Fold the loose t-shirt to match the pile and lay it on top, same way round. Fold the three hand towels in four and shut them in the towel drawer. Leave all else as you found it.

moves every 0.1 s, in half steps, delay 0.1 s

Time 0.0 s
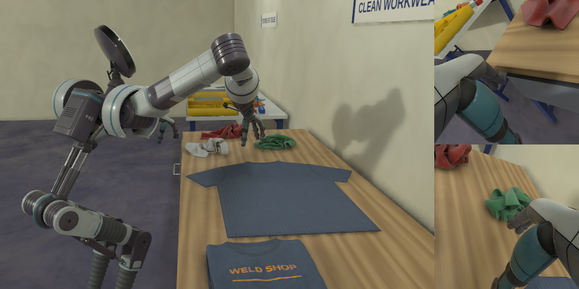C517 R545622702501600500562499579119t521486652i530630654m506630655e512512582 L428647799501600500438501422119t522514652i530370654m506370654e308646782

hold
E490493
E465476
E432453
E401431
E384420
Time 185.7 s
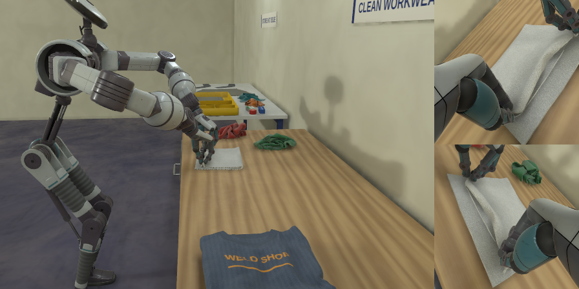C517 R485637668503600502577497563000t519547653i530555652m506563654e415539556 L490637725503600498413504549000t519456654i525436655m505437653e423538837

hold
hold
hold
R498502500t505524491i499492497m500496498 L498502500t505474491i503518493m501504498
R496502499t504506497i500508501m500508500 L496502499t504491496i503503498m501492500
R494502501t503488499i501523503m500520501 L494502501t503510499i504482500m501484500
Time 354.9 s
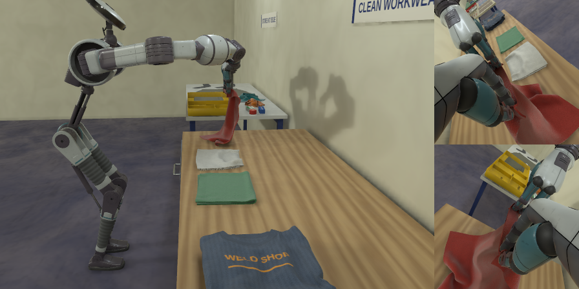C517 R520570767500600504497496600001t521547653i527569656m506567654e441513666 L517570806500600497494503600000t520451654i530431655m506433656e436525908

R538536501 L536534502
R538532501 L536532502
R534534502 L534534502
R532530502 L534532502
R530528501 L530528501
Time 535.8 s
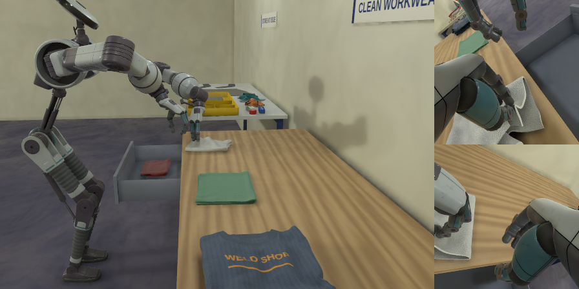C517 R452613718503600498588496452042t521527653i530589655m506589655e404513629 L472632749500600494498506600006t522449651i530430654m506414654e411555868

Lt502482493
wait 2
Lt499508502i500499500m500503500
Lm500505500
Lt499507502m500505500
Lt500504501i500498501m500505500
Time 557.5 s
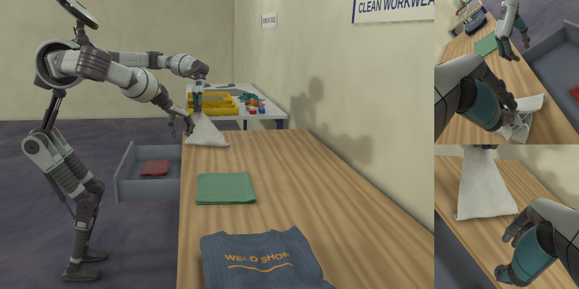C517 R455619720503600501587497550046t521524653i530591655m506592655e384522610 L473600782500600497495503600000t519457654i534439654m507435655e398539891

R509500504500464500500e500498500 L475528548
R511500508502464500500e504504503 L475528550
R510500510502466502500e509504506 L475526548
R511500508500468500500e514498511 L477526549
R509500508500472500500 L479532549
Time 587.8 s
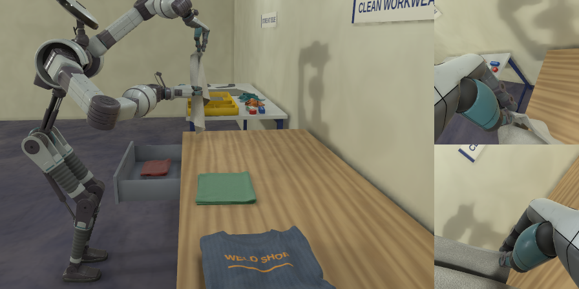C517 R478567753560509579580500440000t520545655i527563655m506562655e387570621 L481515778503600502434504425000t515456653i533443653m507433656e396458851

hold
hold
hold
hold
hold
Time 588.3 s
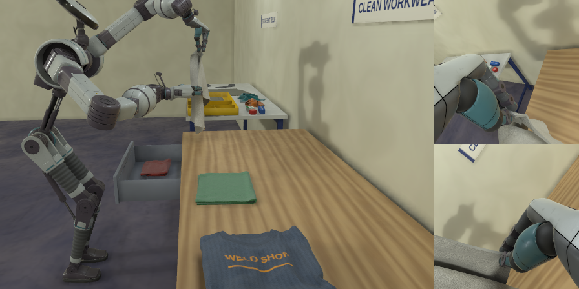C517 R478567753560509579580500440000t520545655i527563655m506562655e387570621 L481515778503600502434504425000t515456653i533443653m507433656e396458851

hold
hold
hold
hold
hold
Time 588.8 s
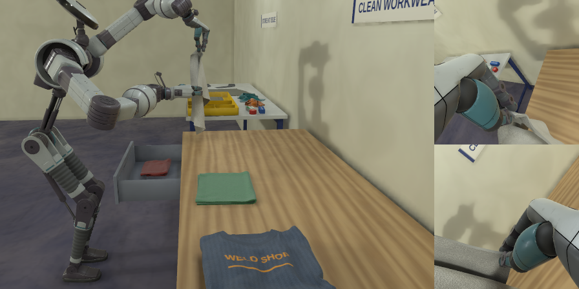C517 R478567753560509579580500440000t520545655i527563655m506562655e387570621 L481515778503600502434504425000t515456653i533443653m507433656e396458851

hold
hold
hold
hold
hold
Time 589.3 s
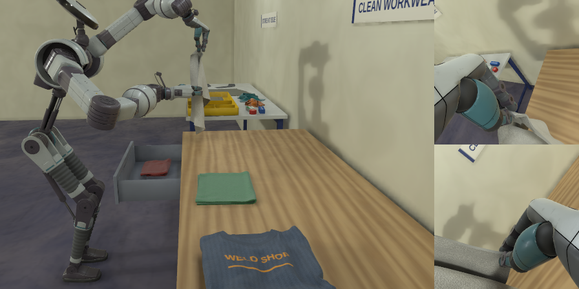C517 R478567753560509579580500440000t520545655i527563655m506562655e387570621 L481515778503600502434504425000t515456653i533443653m507433656e396458851

hold
hold
hold
hold
hold
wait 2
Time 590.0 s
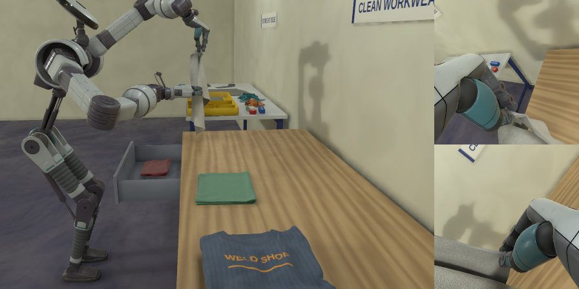C517 R478567753560509579580500440000t520545655i527563655m506562655e387570621 L481515778503600502434504425000t515456653i533443653m507433656e396458851

hold
hold
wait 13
R500496500500496498500 L498500500500504500500
R500490498499494496500 L498500502500508500500
R499486496497492493500 L498500502500510500500
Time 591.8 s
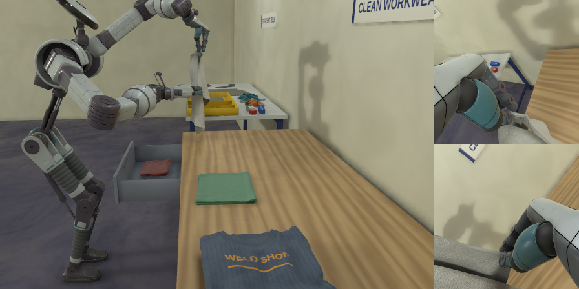C517 R478567753560508580580499440000t520545655i527563655m506562655e387570620 L481515778503600502433504425000t515456653i533443653m507433656e396458851

R499486496497490491500 L497500504500512500500
R499488494497488491500 L495500503500516500500
R500490490495486491500 L495500503500518500500
R499490486494484491500 L495502505500520500500e490502525
R499490482492482490500 L495504505500522500500
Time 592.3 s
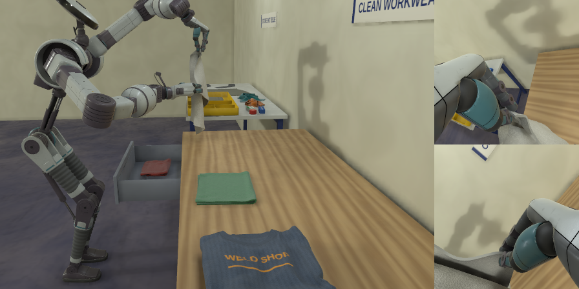C517 R477563752553507585585492448000t520545655i527563655m506561655e383567616 L481515779503600502425504434000t515456653i533443653m507433656e395460856

R497488481492480490500 L493500505500524500500
R498486479490478490500 L493502505498526502500
R500482480488478490500 L493502505498526500500
R500480478488476490500 L493502507500528500500
R500478478485476491500e478458474 L493500507500530500500e485510538
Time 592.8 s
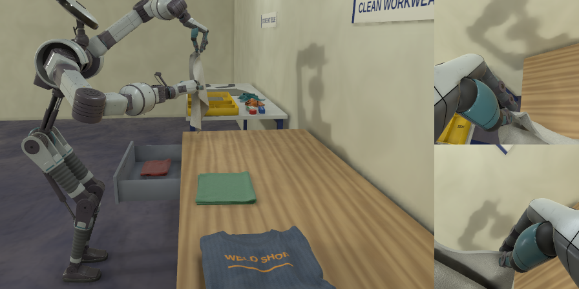C517 R476560747538511592591480465000t520545655i527563655m506561655e376560609 L479516780503600502412504452000t515457653i533443653m507433656e392462865

R500478478485476491500e482448476 L493502507498530500500e484512536
R500474480485478493500e487444479 L493500507498528500500
R499476482483478495500e491442484 L493504507500528502500
R501476482482476497500t504533487e494438487 L495502507500530500500
R501476484482476499500e498434489 L495502507498530500500
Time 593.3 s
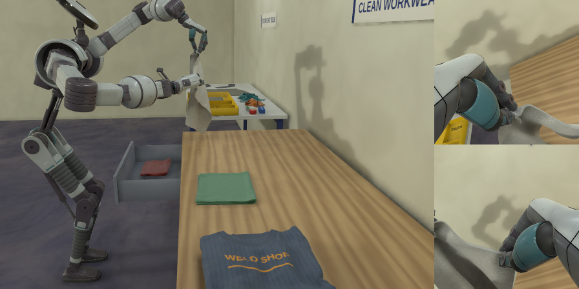C517 R475555742520522596595471487000t520545655i527563655m506561655e372548604 L477516782503600501403504476000t516457653i533442653m507433656e389465874

R500478486482478501500e503430494 L495502507498528500500
R500474488482480501500 L493502507498526502500
R502474486479480502500 L493502505500526500500
R502476488479480502500 L493502505500528500500
R502472488477482504500e511440508 L493502507498530500500
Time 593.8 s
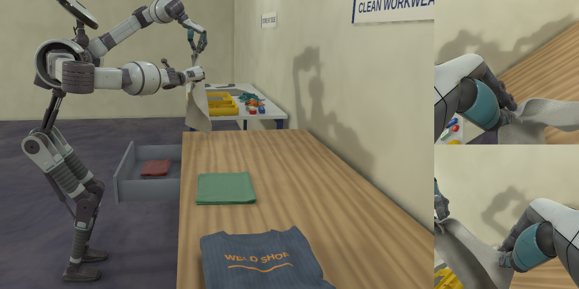C517 R474549739502537593595471510000t520545655i527562655m506561655e373531602 L475517783504600500400504501000t516457653i533442653m507433656e386471882

R502474490477482504500 L493504507498530502500
R499472492475484504500 L495502507500530502500
R499468494473488503500e508444510 L495500507500528500500
R499466494471492503500 L493502507498528500500
R499466494471494503500 L491502505498530500500
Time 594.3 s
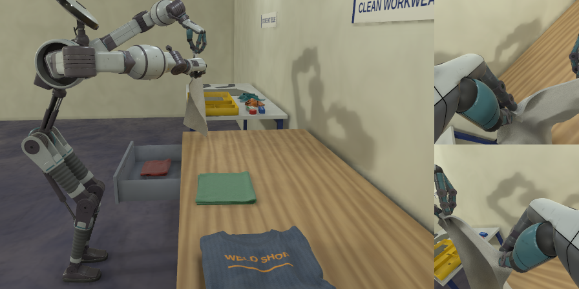C517 R474543736487554583593478529000t520545655i527562655m506561655e375518604 L474517784504600500404504528000t516457653i533442653m507433656e385478889

R496468497471496503500 L493504507500530502500e497522516
R496470499469498503500 L495502507500528502500e495518515
R498470500469500501500 L495502507500528500500e495522517
R498470500469502501500 L493502507498530500500e497524516
R496472501469504501500 L493504507500530502500
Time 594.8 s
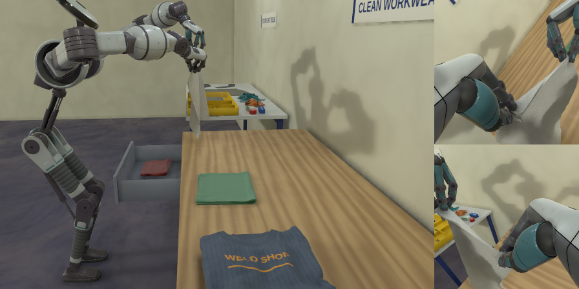C517 R473535735484573567593489535000t520545655i527562655m506561655e377503608 L472518786504600499414504551000t516457653i533442653m507434656e383483894

R495470503472504499500e511460520 L495500505500528502500
R495476503472506499500e513472519 L495502505500528500500
R495478503472506499500e517474521 L493504505498530500500
R495476505470508497500e513468521 L493502507498530502500
R495476507470508495500e516468525 L495502507500528502500
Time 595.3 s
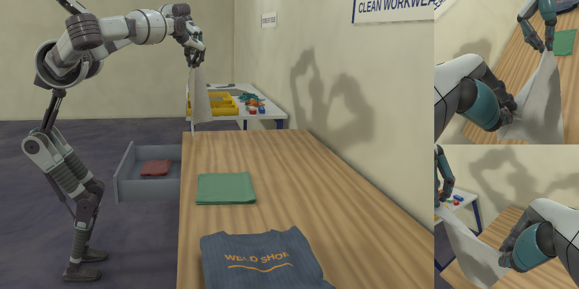C517 R472529734486587547595497533000t520545655i527562655m506561655e379492613 L470519787503600497431504572000t517457653i533442654m507434656e384490896

R495478507472510495500e518472526 L493502507500528500500
R497480506473510493500e520480524 L493502507500530500500
R497480506475510493500e520484522 L495500507500528500500
R495484505475510493500e520478526 L495504505502528502500
R495486505477510494500e518478526 L495502505502526502500
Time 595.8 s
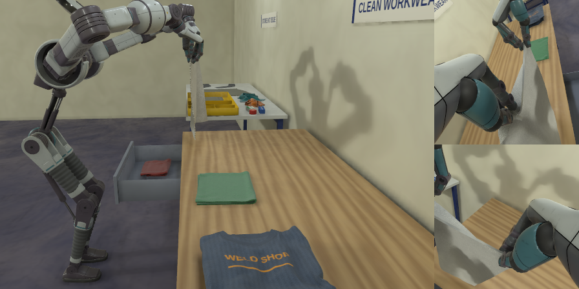C517 R471524735494596526597499524000t520545655i527562655m506561655e384486619 L468519789503600496452505587000t517456653i533441654m507434655e386495897

R495486505479510492500e519488522 L493502505502524502500
R496490501481510495500 L495502507500522500500
R498490500482508497500 L495500505500520500500
R498490500484508499500 L497502506502516500500
R499492496486508501500e515490519 L497502506502514502500
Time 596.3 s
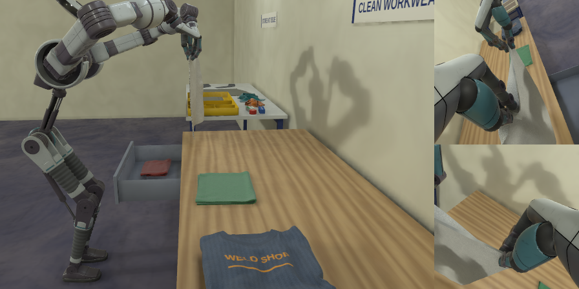C517 R470521736501600510599498515000t520545655i527562654m506561655e388481625 L467519789502600496471505596000t517456653i534441654m507434655e389499896

R499494496487506502500e516498515 L497502506502512502500
R501496494492504501500e514506511 L497502506502512500500
R503498494494502501500 L499502506
hold
hold
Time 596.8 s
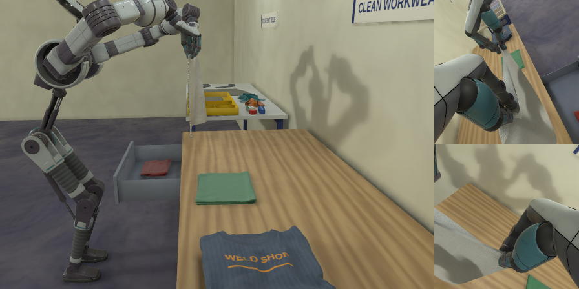C517 R470520735500600501599500510000t520545655i527562654m506561655e392480629 L466520790501600496481504598000t517456653i534440654m507434655e390501895

R499500496
hold
hold
hold
hold
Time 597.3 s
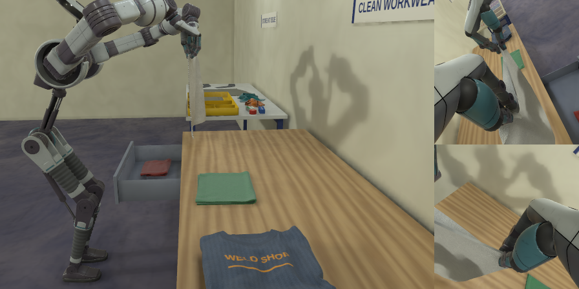C517 R470520736500600500599500510000t520545655i527562654m506561655e392480629 L466520790501600496481504598000t517456653i534440654m507434655e390501895

hold
hold
hold
hold
hold
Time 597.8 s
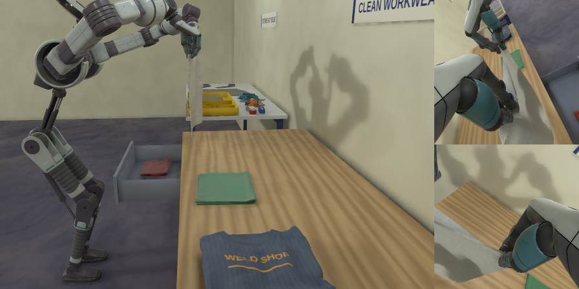C517 R470520736500600500599500510000t520545655i527562654m506561655e392480629 L466520790501600496481504598000t517456653i534440654m507434655e390501895

hold
hold
hold
hold
hold
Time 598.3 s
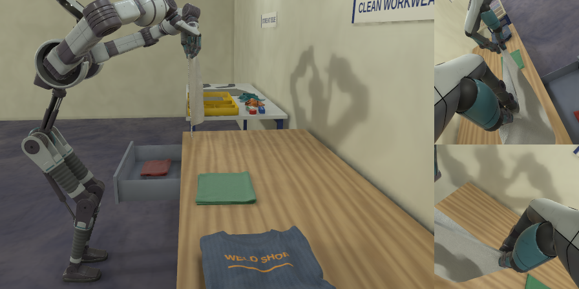C517 R470520736500600500599500510000t520545655i527562654m506561655e392480629 L466520790501600496481504598000t517456653i534440654m507434655e390501895

hold
hold
hold
hold
hold
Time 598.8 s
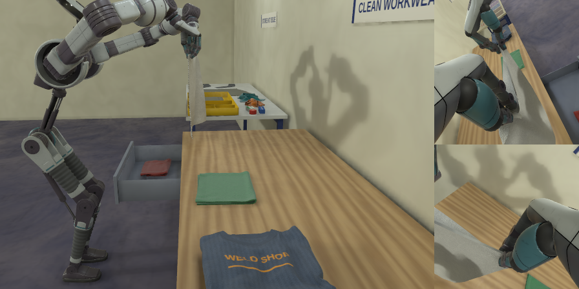C517 R470520736500600500599500510000t520545655i527562654m506561655e392480629 L466520790501600496481504598000t517456653i534440654m507434655e390501895

hold
hold
hold
hold
hold
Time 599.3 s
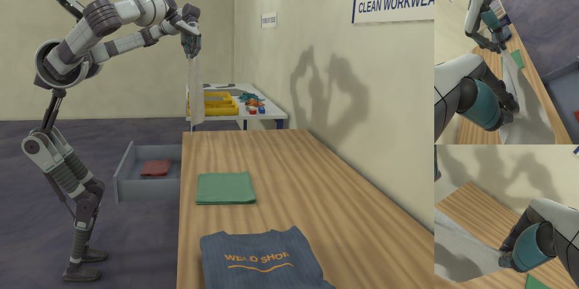C517 R470520736500600500599500510000t520545655i527562654m506561655e392480629 L466520790501600496481504598000t517456653i534440654m507434655e390501895

hold
hold
L499502504
R491502492 L491502503502494500500
R479502490 L482502499502488500500
R466502488500498498500 L470502495502480500500
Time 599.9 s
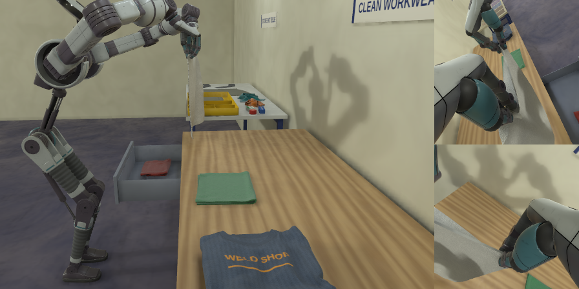C517 R469520735500600500599500510000t520545655i527562654m506561655e391480629 L465520790501600496478504598000t517456653i534440654m507434655e390501895

R456502484501496496500 L463500491502476500500
R450504483 L459500491500472500500e465480524
R448504483500496498500 L457502488500470500500e464474522
R452512485 L457506490502468500500
R453522488498496500500 L457512488502470500500
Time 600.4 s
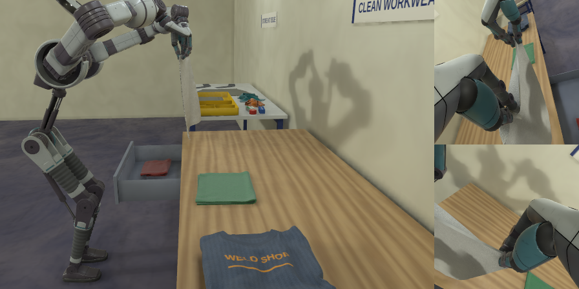C517 R457521732504600501599496513000t520545655i527562654m506561655e386482623 L456520786502600496457504590000t517456653i534440654m507434655e383497901

R462530487e492534476 L461520489500470500500
R467538490e498538479 L461532489500472500500
R473546491e495532481 L465542492502474500500
R475546492e491522482 L468548494502476500500
R473546491e489520482 L468552494500476500500
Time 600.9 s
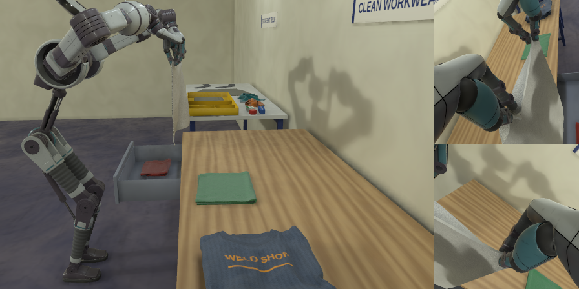C517 R449529730504600500599496514000t520545655i527562654m506561655e383489617 L446528783502600497436504577000t517456653i534441654m506434655e376493905

R475542492 L471548493500478500500
R479536494 L477540494500482500500
R485526495 L482530497500486500500
R492514497 L490518500
R498506500
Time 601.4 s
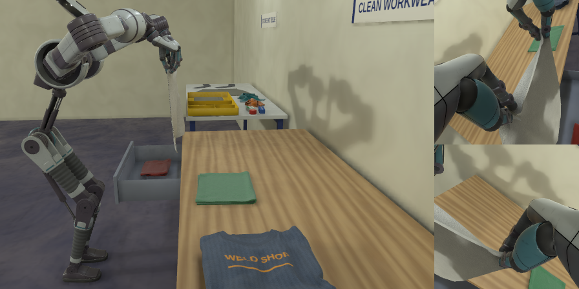C517 R444538728504600500599496514000t520545655i527562654m506561655e381494614 L440538782503600497425504567000t517456653i534441654m506434656e374494906

hold
hold
hold
hold
hold
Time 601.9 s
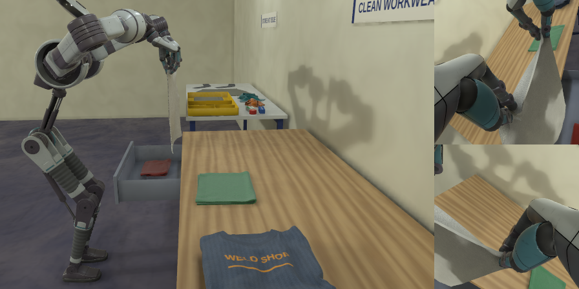C517 R444538729504600500599496514000t520545655i527562654m506561655e381494614 L440538782503600497425504566000t517456653i534441654m506434656e374494907

hold
hold
hold
hold
R506502499 L508502501
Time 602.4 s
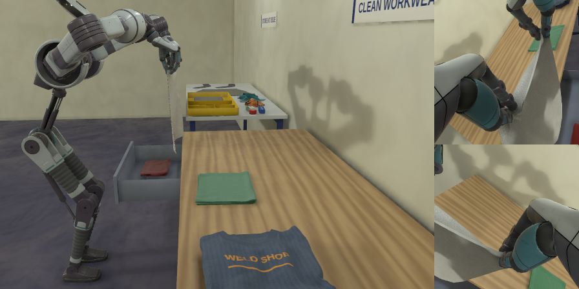C517 R444538729504600500599496514000t520545655i527562654m506561655e381494614 L440538782503600497425504566000t517456653i534441654m506434656e374494907

R514504499 L516506501502498500500
R524508500 L526508501e510494492
R530510501 L530510501
R535510500502500500500 L536508502
R538510501e509502506 L538510503
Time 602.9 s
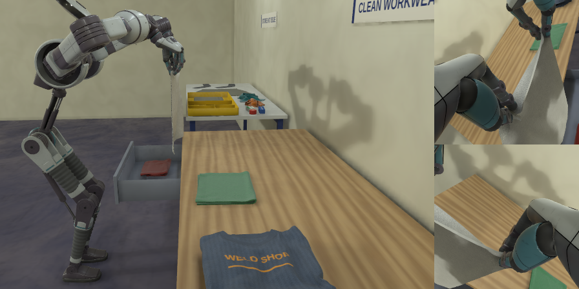C517 R449540729503600500599497514000t520545655i527562654m506561655e383495615 L445540782503600498425504566000t517456653i533441654m506434656e375494905

R543512499e511500508 L544512502
R549514501 L550512503
R553516501 L554514504
R555516502 L557516502
R555516500 L557516502e521502483
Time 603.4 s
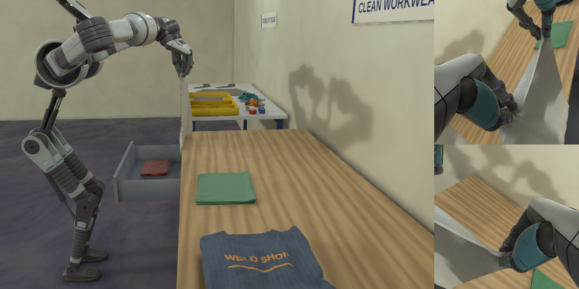C517 R461543729503600501599497513000t520545655i527562654m506561655e387496618 L457543782502600498425503566000t517456653i533441654m506434656e381496902

R555516500 L554516504
R553518501e520504516 L552518503
R551522501e519502518 L552522503
R551528501 L552526505
R548532502 L548532504
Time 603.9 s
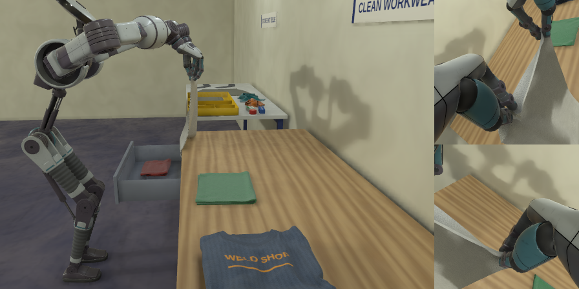C517 R474547729503600501599497513000t520545655i527562654m506561655e392497622 L471547782502600498425503566000t517456653i533441654m506434656e387498897

R546534502 L548534504
R544534502 L546534504
R544536502e519508518 L544534504e521514487
R544538502 L544536504e519510485
R544536502 L546536504
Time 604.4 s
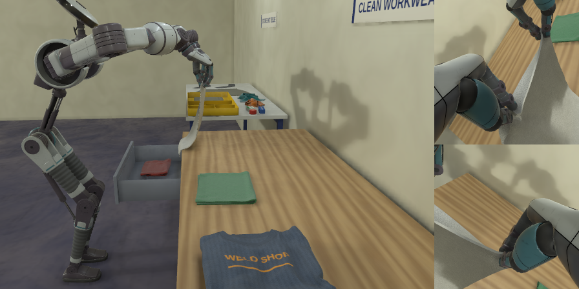C517 R486556730503600501599497513000t520545655i527562654m506561655e398501626 L483556783502600498425503566000t517456653i533441654m506434656e392503893

R544536502 L546536504
R546536502 L546534504
R547536500 L546536506
R544536502 L544534504
R542538501 L544536504e522516478
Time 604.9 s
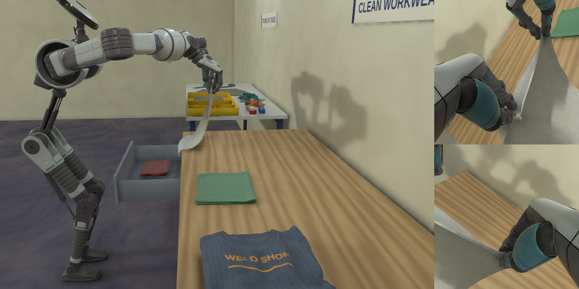C517 R498565731503600501599497513000t520545655i527562654m506561655e404504630 L494565784502600497425503566000t517456653i533441654m506434656e398508889

R544536502 L546534506e520516479
R544536502 L546536506e520520479
R544536502 L544536504e520524479
R544538502 L544534506e520520477
R544536502 L544534504e521520475
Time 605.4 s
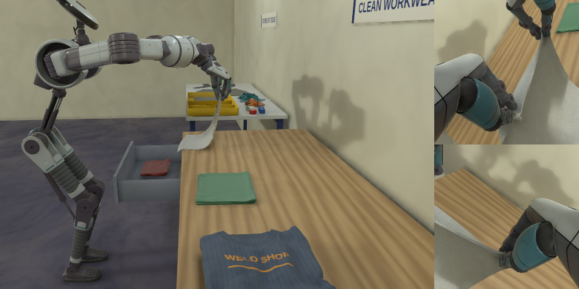C517 R509574731503600501599497513000t520545655i527562654m506561655e409509636 L506574785502600497425504566000t517456653i533441654m506434656e403513883

R542534501 L542534505e521518475
R538532501 L538532505
R534528502 L536528504
R530522501e513506519 L532520504
R526520501 L526520503
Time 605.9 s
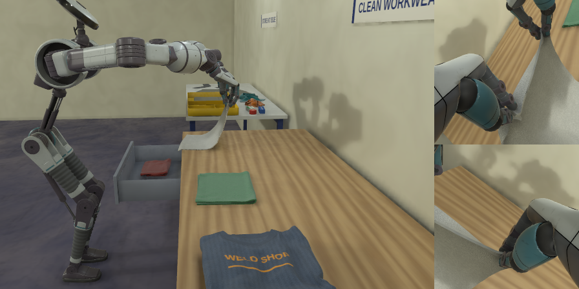C517 R519581732503600501599497513000t520545655i527562654m506561655e414513642 L516581785502600497425504566000t517456653i533441654m506434656e408519877

R520516500 L520516503
R514516499 L516514503
R510508500 L510508502
hold
hold
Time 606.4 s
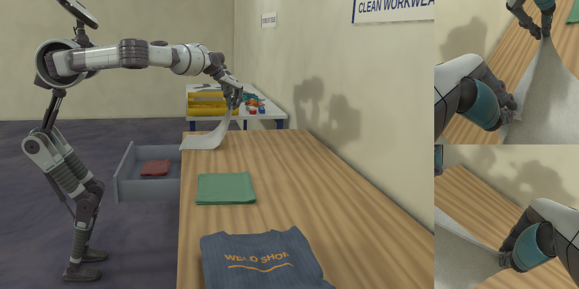C517 R523585732503600501599497513000t520545655i527562654m506561655e416515645 L520585786503600497425504566000t517456653i533441654m506434656e410522874

hold
hold
hold
hold
hold
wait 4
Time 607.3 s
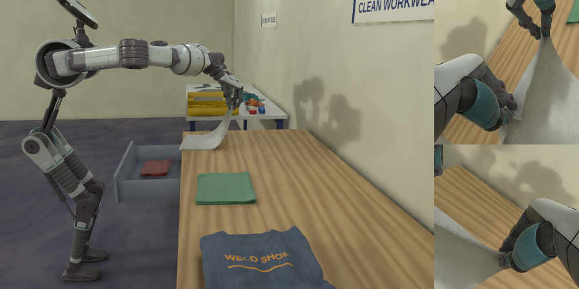C517 R523585732504600501599496513000t520545655i527562654m506561655e416515645 L520585786503600497425504566000t517456653i533441654m506434656e410522874

R510496500 L504498501
R520492502 L510498502
R528488503 L514498500
R532488504 L516500501
R534484504 L516498501
R534484504 L516496503
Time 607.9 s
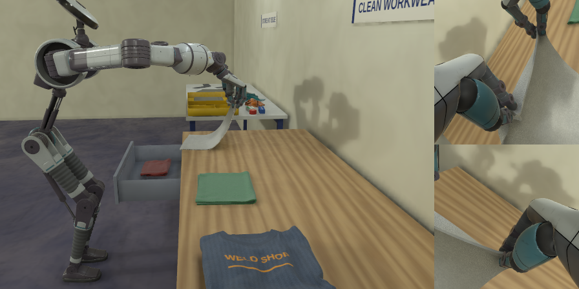C517 R528582733503600501599497513000t520545655i527562654m506561655e418515648 L522585786503600497425504566000t517456653i533441654m506434656e411523872

R530486503e514494525 L514496500
R524488502e507490518 L512498500
R514492502
hold
hold
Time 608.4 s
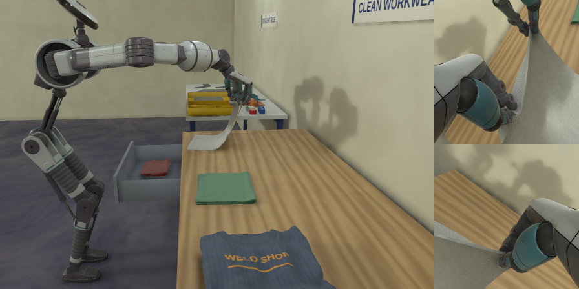C517 R535579734503600501599496514000t520545655i527562654m506561655e421513654 L526584786503600497425504566000t517456653i533441654m506434656e413523870

R500500498
hold
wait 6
R500500500
hold
R494504501 L495502503500502500500
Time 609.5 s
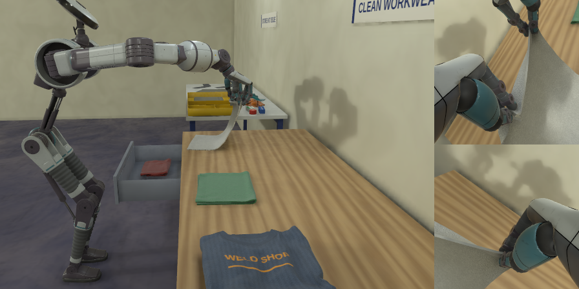C517 R535579734504600501599496513000t520545655i527562654m506561655e421514654 L526584786503600498425504566000t517456653i533441654m506434656e413523870

R486508501498500498500 L491506505
R479512502499500496500 L485510505500504500500
R475512502501502494500 L481512505500506500500
R471516503501502494500 L478516508500508500500
R465520504501502494500 L474518510500508500500e488508522
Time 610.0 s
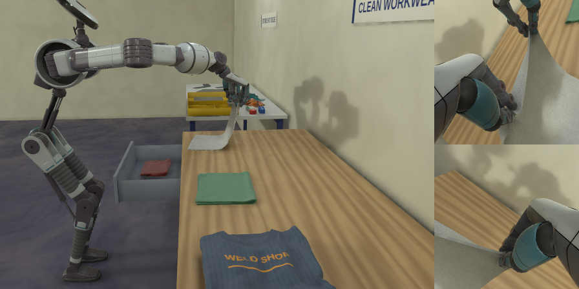C517 R531582735507600501599493512000t520545655i527562654m506561655e420514651 L522586787503600497427504568000t517456653i533441654m506434656e412524872

R460524505499502494500 L470522511500510502500e486506524
R457526504499502494500 L467522512500512502500
R455526504499504492500e488508478 L465526512500512502500
R453530504501504492500e488510478 L463528512500510500500
R452530506501502492500e487508479 L464528510502512500500
